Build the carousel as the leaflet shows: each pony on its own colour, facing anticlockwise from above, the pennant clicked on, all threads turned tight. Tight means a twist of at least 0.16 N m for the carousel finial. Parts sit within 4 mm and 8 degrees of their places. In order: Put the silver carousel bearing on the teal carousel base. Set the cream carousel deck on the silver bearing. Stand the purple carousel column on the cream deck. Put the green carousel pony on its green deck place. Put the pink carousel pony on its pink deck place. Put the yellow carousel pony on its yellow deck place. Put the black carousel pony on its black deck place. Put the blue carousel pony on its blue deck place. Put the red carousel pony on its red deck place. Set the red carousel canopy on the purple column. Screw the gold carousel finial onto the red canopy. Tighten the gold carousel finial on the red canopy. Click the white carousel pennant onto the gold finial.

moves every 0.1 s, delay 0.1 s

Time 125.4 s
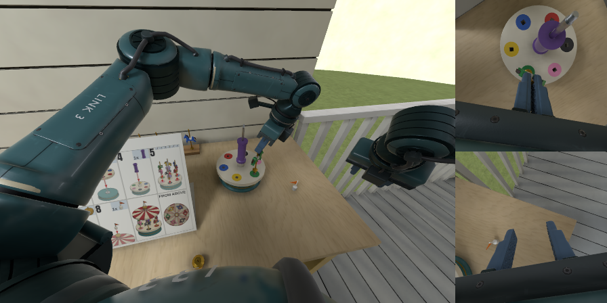C540 R585575314539585537567501426046e620522244 L522579346471594518555501584004e465513321 E520540

L500505500
L500504500
L500504500
L500505500
L500505500
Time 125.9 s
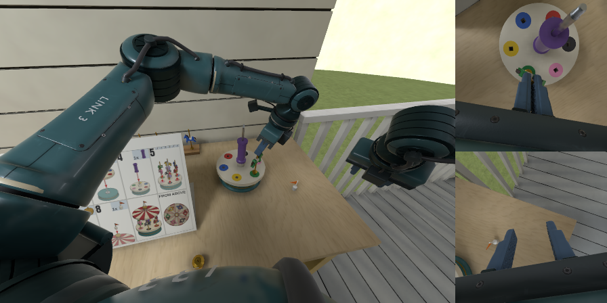C540 R585575314539585537567501426046e620522244 L522582346471594518555501584004e466515322 E520540

L500504500
L500503500
hold
hold
hold
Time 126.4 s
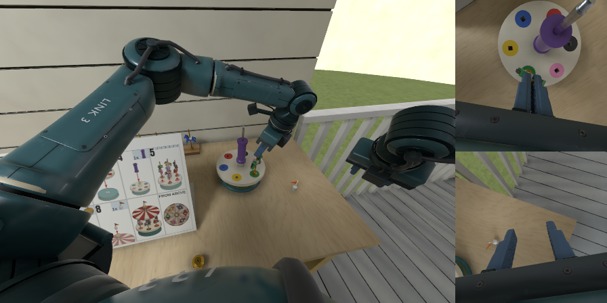C540 R585575314539585537567501426046e620522244 L522584346471594518555501584004e466516322 E520540

L500500499500500500517
hold
L500500500
hold
hold
hold
